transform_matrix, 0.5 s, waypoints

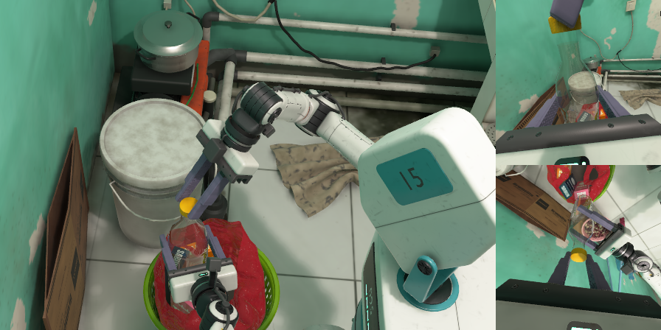R 479 -224 777, 47 33 -82, -58 82 0, 38. L 486 -244 631, 32 -89 -31, -94 -34 0, 84. Camera 409 646 1988, -3 -63 -78, -100 -5 7
right matrix: -0.671 -0.575 0.468 0.479 -0.474 0.818 0.327 -0.224 -0.571 -0.002 -0.821 0.777; gripper: 0.038
left matrix: 0.107 -0.940 0.323 0.486 -0.290 -0.340 -0.895 -0.244 0.951 0.002 -0.309 0.631; gripper: 0.084

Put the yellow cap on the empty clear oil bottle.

right matrix: -0.671 -0.576 0.467 0.481 -0.473 0.818 0.328 -0.226 -0.571 -0.001 -0.821 0.770; gripper: 0.030
left matrix: 0.107 -0.943 0.314 0.487 -0.299 -0.332 -0.895 -0.244 0.948 0.002 -0.317 0.631; gripper: 0.080
